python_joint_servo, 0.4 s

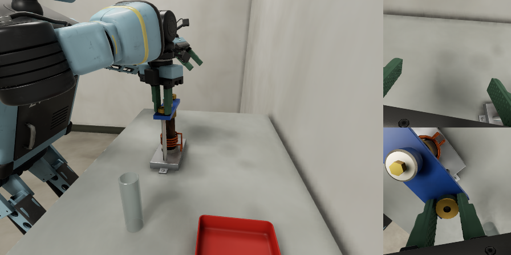R joints 120 23 -84 96 -83 98 11, 485 -68 1044, 0 0 -100, 89 -45 0, 27. L joints 81 47 -31 125 -127 95 38, 542 248 1118, 73 -16 -67, -22 -97 0, 110. Torso joints 432. Base. Camera 628 -630 1251, -10 90 -42, 99 11 1
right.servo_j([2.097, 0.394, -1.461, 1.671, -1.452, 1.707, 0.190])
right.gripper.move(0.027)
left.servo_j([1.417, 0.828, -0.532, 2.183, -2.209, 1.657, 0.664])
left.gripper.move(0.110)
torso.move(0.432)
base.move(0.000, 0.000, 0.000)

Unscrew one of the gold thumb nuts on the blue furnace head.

right.servo_j([2.077, 0.390, -1.423, 1.670, -1.473, 1.737, -0.716])
right.gripper.move(0.000)
left.servo_j([1.419, 0.828, -0.532, 2.184, -2.208, 1.659, 0.665])
